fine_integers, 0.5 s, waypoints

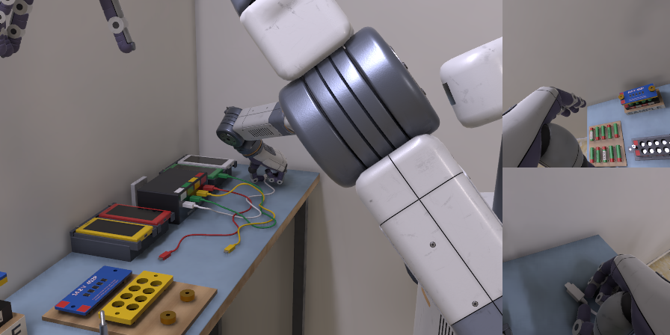R 272 -897 795, 9 -34 -94, -97 -26 0, 3, tips 18 34 106, 19 59 107, 7 44 74, -10 40 66, -21 39 60. L 529 -48 1260, 0 0 -100, -100 0 0, 96, tips 15 12 123, 21 -106 124, 4 -106 125, -13 -107 122, -28 -104 102. Base. Camera 364 593 1337, -3 -95 -32, -100 4 0
27188,-89660,79536,22961,-17608,4126,288,1819,3356,10569,1867,5903,10738,661,4386,7414,-977,4027,6576,-2145,3927,5962,52866,-4821,125971,22223,-22193,18,9600,1508,1198,12309,2107,-10567,12423,400,-10621,12529,-1252,-10689,12154,-2813,-10439,10221,0,0,0

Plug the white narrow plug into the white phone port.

27146,-89976,79026,22984,-17642,4083,0,1812,3926,10331,1935,5292,10488,665,4389,6990,-977,4027,6276,-2050,3927,5647,52882,-4992,125962,22234,-22205,-2,9600,1508,1198,12309,2107,-10566,12423,400,-10620,12530,-1252,-10689,12154,-2813,-10438,10221,10,-4,3
